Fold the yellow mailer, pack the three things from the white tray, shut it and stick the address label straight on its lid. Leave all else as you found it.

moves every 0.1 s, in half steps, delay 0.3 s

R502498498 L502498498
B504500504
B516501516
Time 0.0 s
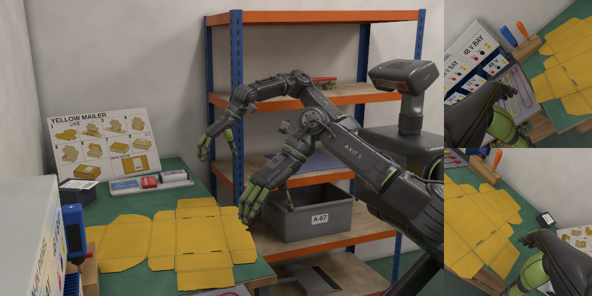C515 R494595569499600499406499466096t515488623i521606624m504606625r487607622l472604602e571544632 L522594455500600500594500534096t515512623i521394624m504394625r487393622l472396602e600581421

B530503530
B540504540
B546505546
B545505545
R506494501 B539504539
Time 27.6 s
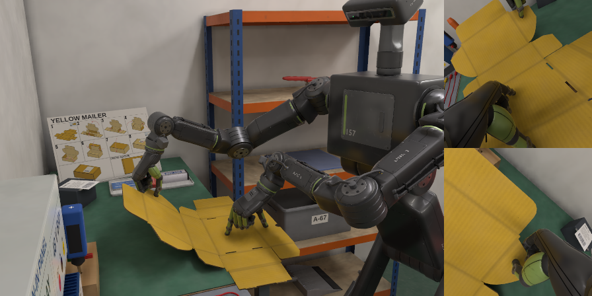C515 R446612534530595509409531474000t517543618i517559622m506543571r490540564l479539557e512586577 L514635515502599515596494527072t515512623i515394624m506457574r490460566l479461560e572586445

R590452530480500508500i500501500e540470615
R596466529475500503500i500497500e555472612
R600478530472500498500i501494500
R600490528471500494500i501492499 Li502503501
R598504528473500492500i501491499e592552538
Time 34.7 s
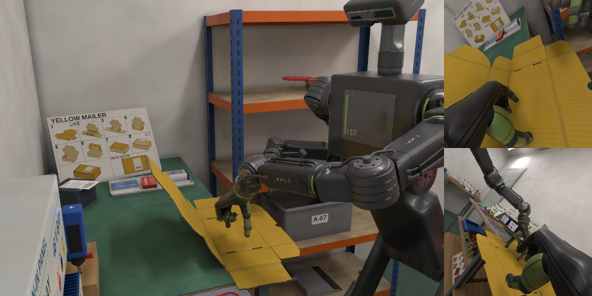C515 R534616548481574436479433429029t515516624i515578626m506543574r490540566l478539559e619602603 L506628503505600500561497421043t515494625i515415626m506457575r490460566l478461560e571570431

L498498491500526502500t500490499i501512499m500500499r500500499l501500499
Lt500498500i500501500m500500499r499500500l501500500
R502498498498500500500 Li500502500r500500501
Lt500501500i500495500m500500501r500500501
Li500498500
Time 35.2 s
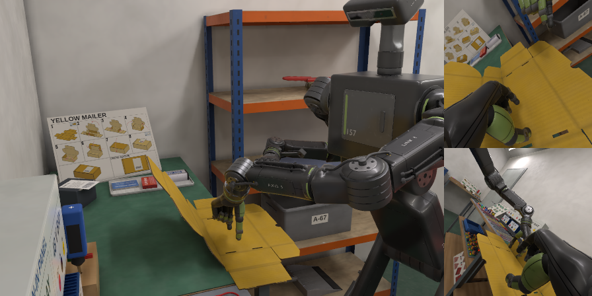C515 R534616548481575436479433428029t515516624i515578626m506543574r490540566l478539559e618602604 L504628500501600497534497406028t515485624i515426625m506457574r490460566l479461559e570571435

L500498498500502502500
hold
R500500498 L502498498500500500500
hold
hold
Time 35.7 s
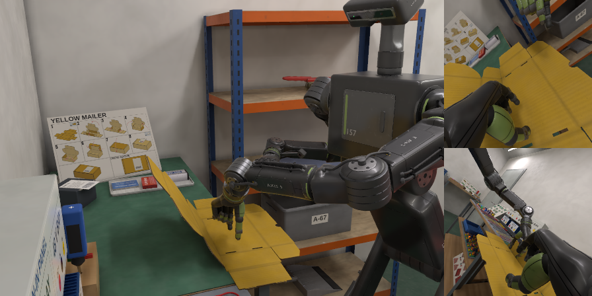C515 R534616548482574435479433429029t515516624i515578626m506543574r490540566l478539559e618602603 L504628500501600497533497406030t515484624i515422625m506457575r490460566l479461560e570571435

R502502498 L502500498
R505528489 L500510500
R507554479e506502491 L500522500
R508566473e502494509 L500526500
R507566475e496490520 L500526500
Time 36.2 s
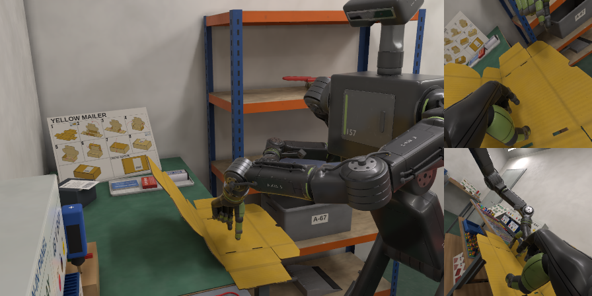C515 R534617548482574435479433429029t515516624i515578626m506543574r490540566l478539559e618602603 L504629500501600497534497406030t515484624i515422625m506457575r490460566l479461560e570571435

R496554479e481498522 L500526500
R482538480e469506522 L500524498
R471512483e466510517 L503526495
R468486487502502500500e471510512 Li499496501
R475460491504502499500e482506508 Li499494501
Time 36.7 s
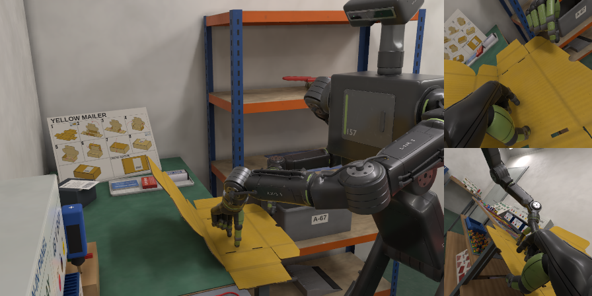C515 R534634542482574435479433429029t515516624i515578626m506543574r490540566l478539559e617602605 L503634501500600498534498406029t515484624i516425625m506457575r490460566l479461560e570574437

R481442492506500499500t497503500e484498515 L504524493
R476438489506500499500t495505500 Li500493501
R468442487506500499500t495507500 Li500492502
R457450482506500499500t495508500
R449460481507500497500t495509500 Li500491502
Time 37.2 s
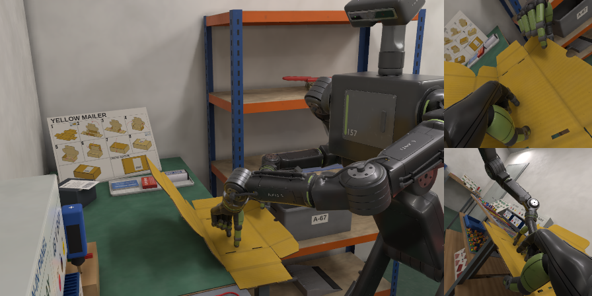C515 R529629539482576437478435427034t518511624i515578626m506543574r490540566l478539559e610603609 L503634501500600499534499406028t515484624i515426624m506457575r490460566l479461560e570575437

R441472479507500497500
R437486480506500499500t496509499 Li500490501
R441500481506500499500t496509499
R445510482506500499500 Li500489501
R452514485506500499500t496508499 Li500488501
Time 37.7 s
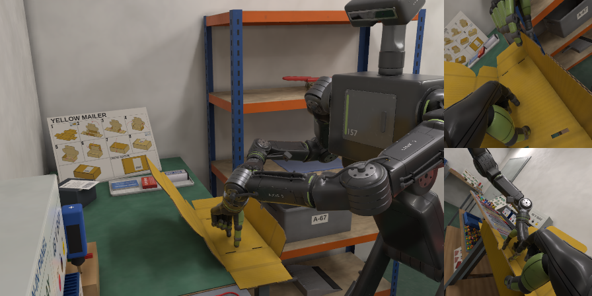C515 R517618535483580442477440423032t515513625i515578626m506543574r490540566l478539559e593604616 L503634501499600500534500406028t515484624i515425625m506457575r490460566l479461560e570575437

R464514488
R479510493t496504499 Li500488501
Li500487501
Rt496500499
Rt496499499 Li500486501
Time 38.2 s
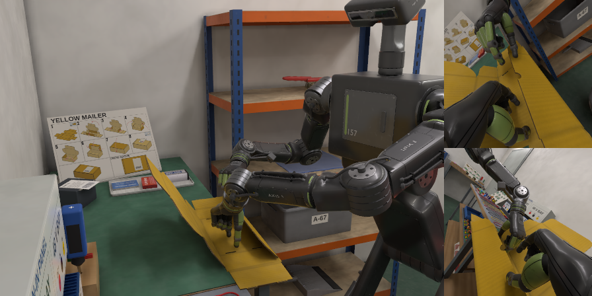C515 R505620531485583447476445420025t515520624i515578626m506543574r490540566l478539559e577606615 L503634501499600500534500406029t515484624i515425625m506457575r490460566l479461560e570575437

Rt496498500
Rt496498500 Li499486500
Rt496497500
R496502499t496496500 Li499486500
hold
Rt496495500
Li499486500
Rt496494501
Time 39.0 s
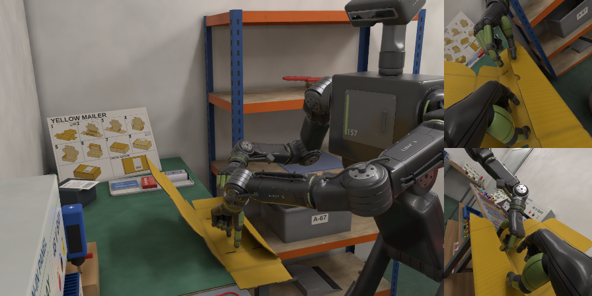C515 R504621531485583447476444420026t515519624i515578626m506543574r490540566l478539559e577607615 L503634501500600500534500406029t515484624i515423625m506457575r490460566l479461560e570575437

Rt496494501 Li499485500
Rt496493501 Li499485501
hold
Rt496492500
hold
Rt496492500
Li500485500
Rt497493500
R497500503502500500500
R504484509504502499500t497493500
R509466514509506496500
R499464516520508492500
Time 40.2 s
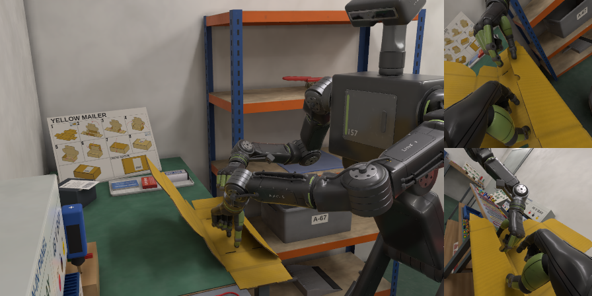C515 R504620531484583447476445420030t515516624i515578626m506543574r490540566l478539559e577607615 L503634500499600500534500406030t515484624i515423626m506457575r490460566l479461560e570575437

R484470515527510488500t498501500 Li499484499
R473476521528514486500t498503500
R468482526524518483500t500504500
R466490536511518478500t502504500
R464500543497520475500t503504500
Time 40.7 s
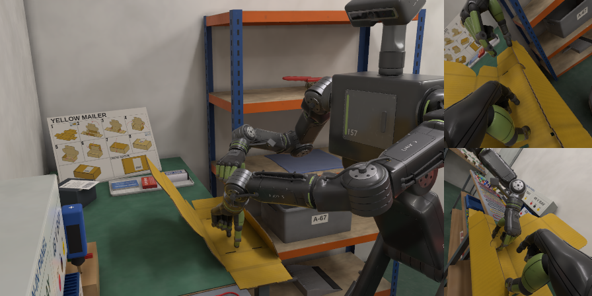C515 R503613536487592463467461414035t512510624i515578626m506543574r490540566l478539559e571600621 L503634500500600500534500406030t515484624i515423625m506457575r490460566l479461560e570575437

R465508546487520475500
R465512546481518475500
R465514546478518477500 Li498484500
R466514544480518477500
R468514544480518477500
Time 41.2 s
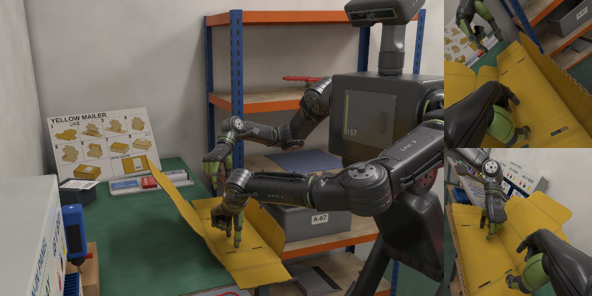C515 R494613548504593463443471423030t515515624i515578626m506543574r490540566l478539559e564596624 L503634501500600499534500406030t515484624i515423625m506457575r490460566l479461560e570575437

R468514544480520477500 Li498483501
R468514544480520477500
R468514544480518477500
R466514544480518477500
R469514540482518478500
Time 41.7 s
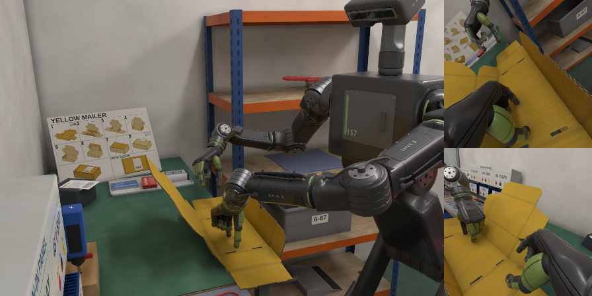C515 R486616558514583445426472439030t515516624i515578626m506543574r490540566l478539559e566598622 L503634501500600500534500406030t515484624i515423625m506457575r490460566l479461560e570575437

R480510524488510487500
Li499482499
hold
L504526499493500496500
hold
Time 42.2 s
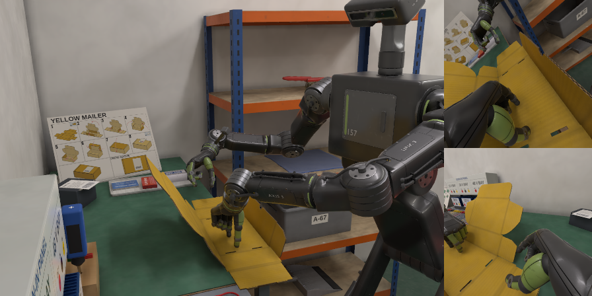C515 R479619567519570431414478453030t515516624i515578626m506543574r490540566l478539559e564600620 L503634501500600500534500406029t515484624i515424626m506457575r490460566l479461560e570575437

L504526501i499482499
hold
R498500500500500498500
R496500501
hold
hold
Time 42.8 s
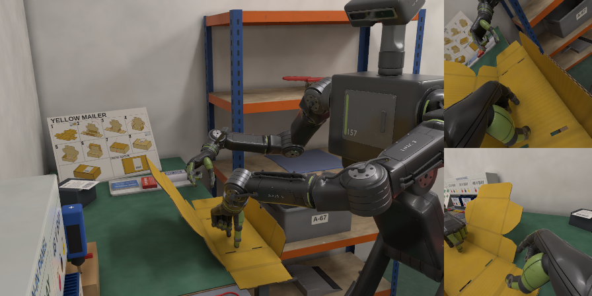C515 R479619567519571432415478453030t515516624i515578626m506543574r490540566l478539559e564600620 L503634501500600500534500406030t515484624i515423625m506457575r490460566l479461560e570575437

hold
Rt500499500i500503500m500500501
Rt500487501i501517498m499505512r500499505l501499501 Li498481500
Rt498469497i503534492m498527535r498509529l501498514
Rt498458488i505542485m497565538r496544547l497520540
Rt501462483i505536484m499579522r495577538l492562540
Rt500476485i504521488m500559502r497577513l489585511 Li499482500
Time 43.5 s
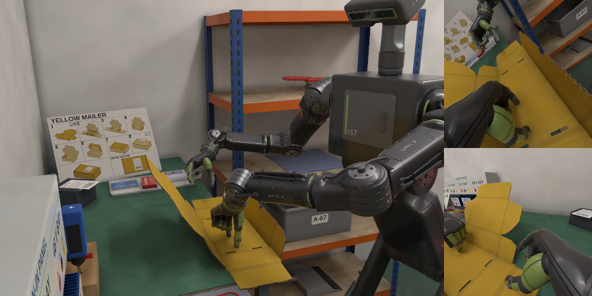C515 R479619567519571432414478453042t515509625i515587625m506545581r490539569l479539560e563600620 L503634501500600499534499406030t515484624i515423625m506457575r490460566l479461560e570575437

Rt502489491r501552492l490567487
Rt501496495m500511495l498532479
Rr502510494l501509490
R497522493m500504498
R495562485
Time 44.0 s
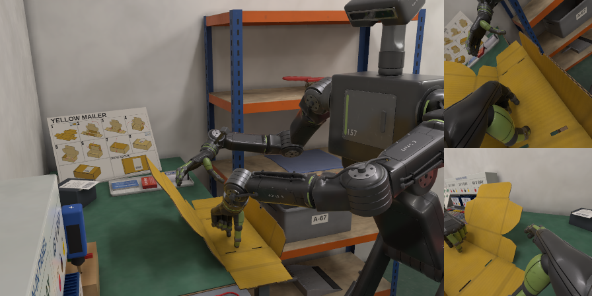C515 R479619567519571432414478453096t515464607i521630607m504626610r487627607l467622588e563600620 L503634501500600500533500406030t515484624i515423625m506457575r490460566l479461560e570575437

R496578471500498502500
R504566454500496502500
R517538450500496502500
R533510462499496504500
R548490478
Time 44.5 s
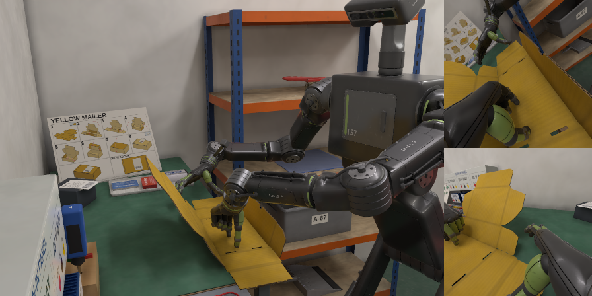C515 R479631562520570432415477452096t516464606i521630607m504630608r488631604l469625583e563604616 L503634501500600500534500406030t515484624i515423625m506457575r490460566l479461560e570575437

R558484496t499500501
R562486505502502498500
R563494501503506495500
R546498494503512495500t500502501i501498501m500499500r500494505l502495506
R521498488507516495500t500505504i500495503m500498501
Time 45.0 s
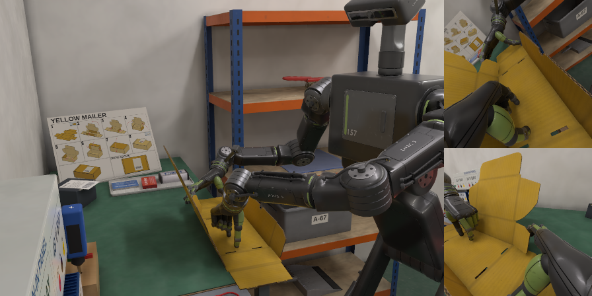C515 R490632556520571432416476451096t515464606i520631606m504630608r488631604l469625583e572607614 L503634501500600500533500406030t515484624i515423625m506457575r490460566l479461560e570575437

R502498490509514498500t500513508i500491505m500495502
R495498497t501523513i500486508m500492503r500498502
R492498498t502531514i500482509m500490504
R490498498502498500500i500485507
R490500500t501520506i500486506m500494503r500497502l501498502
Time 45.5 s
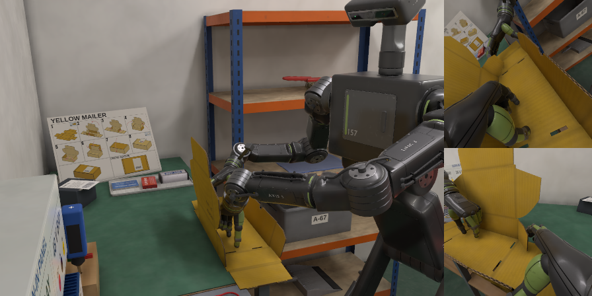C515 R498631555514574434410482460096t514471611i520627608m504627610r488625609l471620589e584605616 L503634500500600500534500406030t515484624i515423625m506457575r490460566l479461560e570575437

R490500500502500502500t501519504i500490504m500495503r500496503
R490498500t501517503i500491504m500495503r500496503l501497503
R492498500502500500500t500516502i501491504m500494504r500495504l500496504 Li499481500
R492498500502500500500t501514499i501491504m500493504r500494504l500495505
R492498498502500502500t501513498i501491504m500493504r500494504l500494505
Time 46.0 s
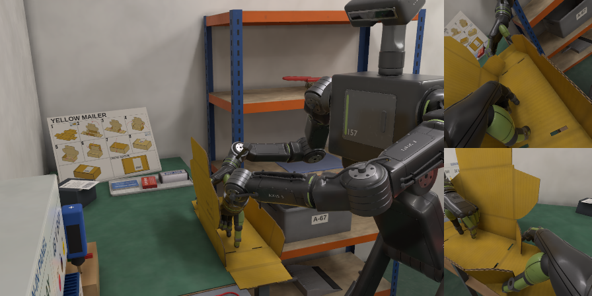C515 R496631555514575435411481459088t517508626i519607618m504615615r488621612l472618591e582605617 L503634500500600500534500406030t515484624i515422625m506457575r490460566l479461560e570575437

R492500498t501514497i500488504m500490505r500492505l500493506
R492500498502502500500t499510500i500486506m500487507r500486506l500488508
R494498499502502500500t499508501i500488505 Li499481499
R494498499t499504500i500487502m500480502r500488502l501491505
R492500498502502502500t500499500i501493501m500486500
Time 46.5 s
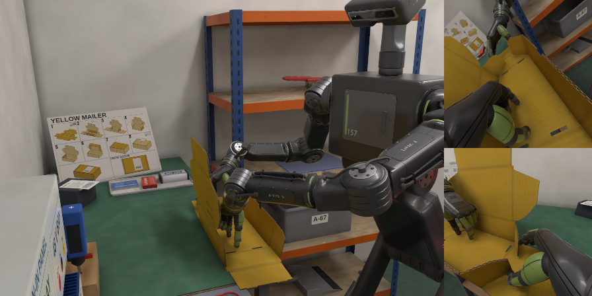C515 R494631555513576436411480459060t517524625i520595624m504605621r488613618l472610599e581605617 L503634500500600500534500406030t515484624i515423626m506457575r490460566l479461560e570575437

R493500496503502503500t500485501i501503500m500496500r500497500
R495498495504504501500t500474500i501510499m500508501r500498500l500497502
R495498495504506499500t500473499i501512498m500511500l500497502
R497500493506506499500t500484498i501509499m500498500r499495500l500504498
R498502489506508499500t500503499i500501500m500492499r499490500l500496502e501494506
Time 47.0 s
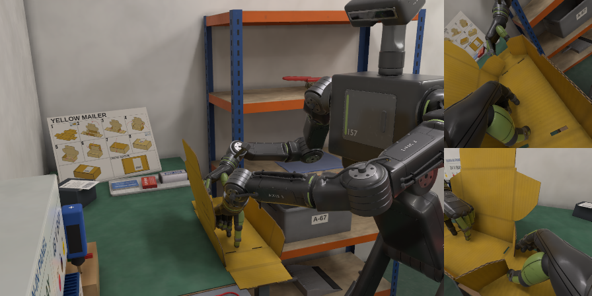C515 R493630555510578438410480461051t515520626i520587628m504587625r488599622l472599605e580605617 L503634500500600500534500406030t515484624i515423626m506457575r490460566l479461560e570575437

R500502482511508498500t501524499i500489501m500487499l500493503e497494505 Li499481498
R504500470519508498500t503541495i500479501m500487498
R507500459525510497500t503536495i500481501
R509500451529510498500t502521495i500487499m500490499r500498500l500496501
R511498447531508499500t501503499i500496499m500495500l500498500 Lt500499500i499489501
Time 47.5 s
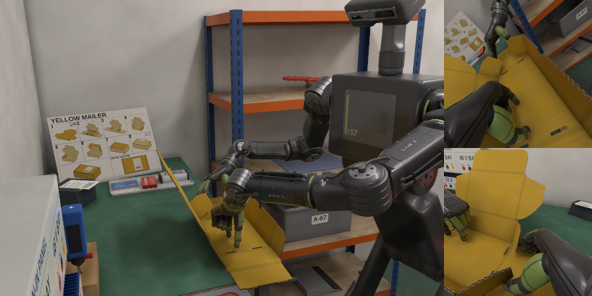C515 R493630552507582444407484466060t515513625i520591627m504584625r487589622l472593608e580604618 L503634500500600499534500406030t515484624i515422625m506457575r490460566l479461560e570575437

R512500445531508497500t499484503i500505499m500504501r500501500l500501500 Lt500494500i500502501m500500499r500500499l500500499
R512500445531508497500t499475504i501506499m500508501r500497500l500499500 Lt501489499i501509500m500500497r500500497l500500498
R511500447527508498500t499462503i501518499m500520501r500508500l501505499 Lt501487498i501511499l501500497
R510498461521506498500t500465500i501518499m500517501l500506498 Lt501491499i501507500m500500497r500500497
R506498481t500470498i501518499l500505498 Lt500497500i501504501m500500497r500500497l501499497
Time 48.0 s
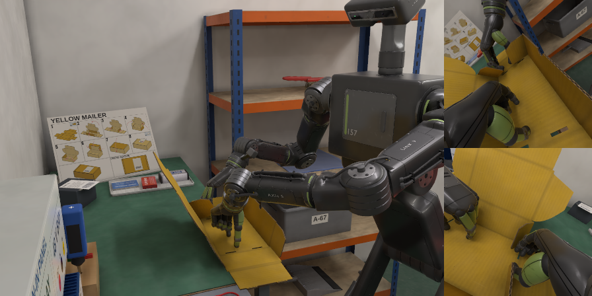C515 R496631539505595468404495471029t516533622i520578626m504576624r487587622l472590609e572609612 L503634501500600499533499406029t515484624i515423625m506457574r490460566l479461559e570575437

Rt501480497i501512498l500503499 Lt500503501i501500501m500500497r500500497
Rt501488497 Lt499505501i500499501m500500497
Rt500498500i500503500 Lt499505501i500498501r500499499l500499499
Rt500515503i499493502m500497500 Lt499506501m500499500l500500501
Rt500533503i499484502m500493500 L506524489i500498501m500500502r500499501
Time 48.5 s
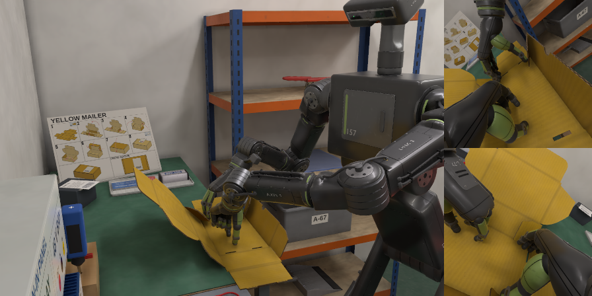C515 R497631533505598480403499475093t515489623i521600624m504595625r487595622l472596607e564613604 L502634502500600499534499406019t516475624i515427624m506457569r490460561l479460555e570575438

Rt502548498i499475501m500489499 Lt500506500r500500502l500501502
Rt502539495i500480500m500491499 Lt500506500i501497501m500500502
Rt500480499i501510499m500506500 Lm500500502r500500502l500500502
Rt499466501i501521498
Rt499463501i501524498 Li500498501
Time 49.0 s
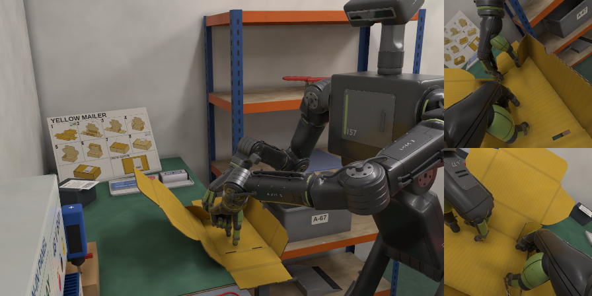C515 R497631533505598480403499474042t516526625i520581626m504586625r487595622l472596607e564613604 L503634502500600499534499406022t515478624i515426624m506456570r490459562l479460556e570575438

Rt500478497i501515497 Lm500500501r500500501
Rt499484497i500511497
Ri500507498
Ri499505499
Ri499502499
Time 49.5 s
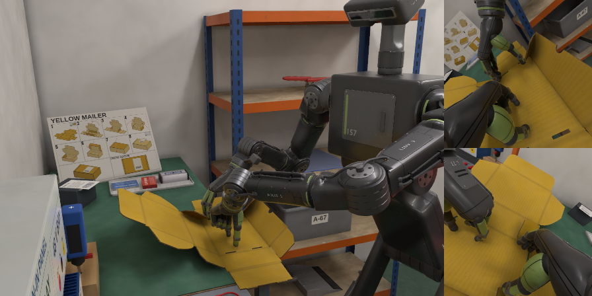C515 R497631533505598479403499474083t516498624i522599625m504594625r487595622l472596607e564613604 L502634502500600500534500406026t515482624i515426624m506456572r490459564l479460558e570575438

Rt499495499i499500500 Lm500500501
Ri500499500
Rt499497499i500498501 Ll500501501
Ri500497501
Rt499498499i500497501
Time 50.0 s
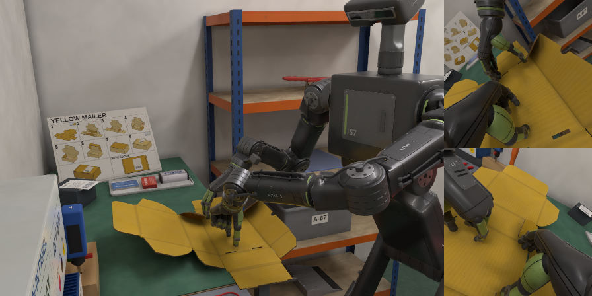C515 R497631533504598479403499474087t515495624i521601624m504594625r487595622l472596607e564613604 L502634502500600500534500406026t515482624i515426624m506456573r490459564l479460558e570575438

Rt499499500i501497501
hold
Rt499499500i501498500
R503498497t500500499
hold
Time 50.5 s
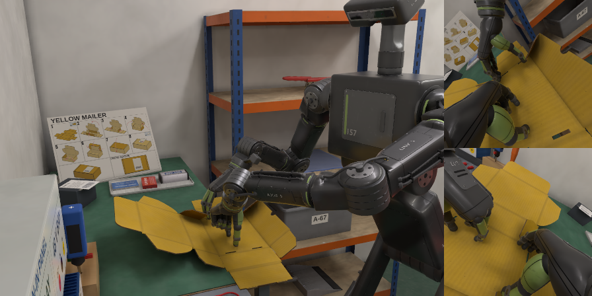C515 R497631533505598479403499474083t514496624i521596626m504594625r487595622l472596607e564613604 L502634502500600500534500406026t515482624i515426624m506456573r490459564l478461559e570575438

Rt501499500
hold
Rt502499500
R502498502t502501500r500497500l500498501
R495498521497500497500t502511501i500495501m500497500
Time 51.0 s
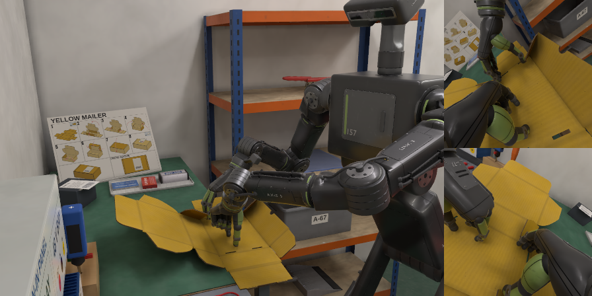C515 R497631533505598480403499474081t514498624i521594625m504594625r487595622l472596607e564613604 L502634502500600500534500406026t515482624i515426624m506456573r490459564l478461559e570575438

R488496545493498494500t501522501i499488501m500493500r500496500l500496501
R483496558489498494500t501534497i499481500m500489499
R482496562487498495500t502531495i499482499m500489499r500497500l500497501
R478496563483496494500t501517496i500489498m500492499
R475494560481494492500t499479502i500507500m500500501r500494500l500495501
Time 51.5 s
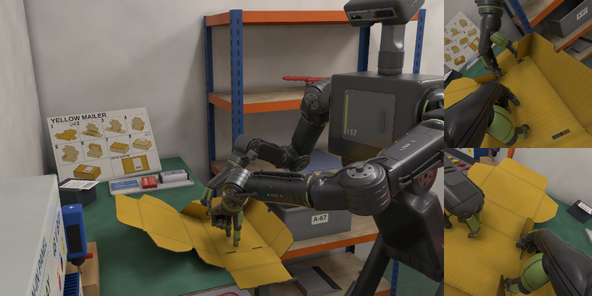C515 R495630541508596475404501473051t515519625i521583626m504588625r487591622l473591608e567609610 L502634502500600500534500406026t515482624i515426624m506456573r490459564l478461559e570575438

R472492545480486489500t498471503i501514500m500505501r500498500l500498501
R467488530480478489500t499481503i500507501m500499501r500493500l500493500
R465486521480476489500t500490500i500505500m500502500r501500500l500501500
R466486515480476489500t500498500i500501500m499500500r500499500l500500499 Lt500501500
R466486513480474489500m500502500l500502500
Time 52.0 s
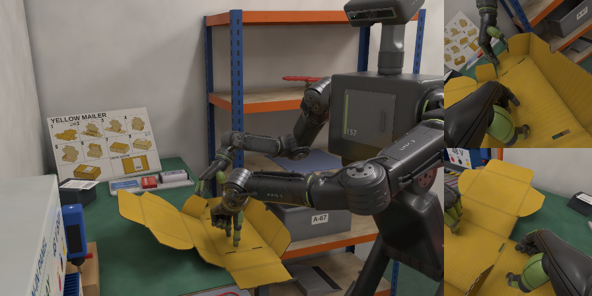C515 R489629554518590461407503465055t515514625i521583626m504584625r487586622l472588609e568603618 L503634502500600499534500406026t515482624i515426624m506456573r490459564l478461559e570575437

R468486514481476492500t500499500
R480490508487486495500
hold
hold
hold
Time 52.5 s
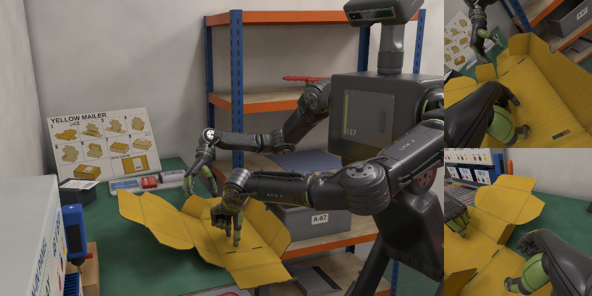C515 R480625558536579451418502443060t515509625i521585626m504584625r487585622l472587609e553598618 L502634502500600500533500406026t515482624i515426624m506456573r490459564l478461559e570575437

R516498510503502515500r500499500l500499500
R530494521506504530500t500505500i500497500m500498500r500498500l500498500
R538494525505506534500t500502500
R538494525505504534500t500508500i500496500m500498500r500498500l500498500
R536494524505504532500t500500499i500499500
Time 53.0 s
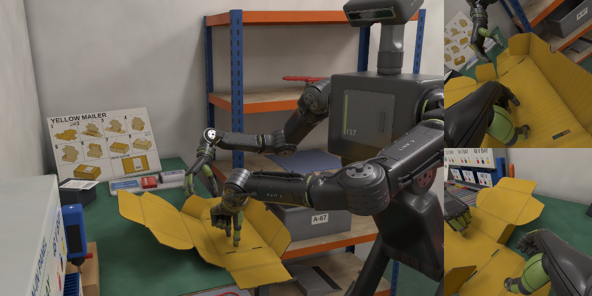C515 R482625560529582451417496444060t515509625i521585626m504584625r487585622l473586610e556599619 L502634502500600500533500406027t515483624i515426624m506456573r490459564l478461559e570575437

R536494524505506532500t500507499i500496499m500497499r500498500l500498500
R536496524505504534500t500499500i500499500m500499500
R534496524507504534500r500497500l500498500
R534496524505506532500t500498500i500500501m500498500
R534496524505506532500m499500500r500497500l500498500
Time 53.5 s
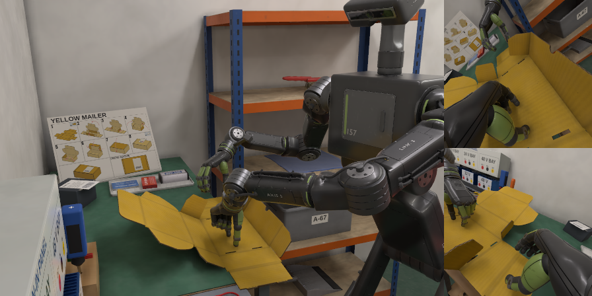C515 R491624568499589455419472448050t515516624i521580625m504581625r487582622l473583610e579603619 L503634502500600500534500406027t515483624i515426624m506456573r490459564l478461559e570575437

R534498524505504534500t500506500i500497500m500499500
R534502524505504534500t500502500m500497500
R532520521506504530500t500507500i500496499m500497500e565502457
R527540516505504526500t500499500i500499500e553498462
R515562507503502515500m500499500e528506465
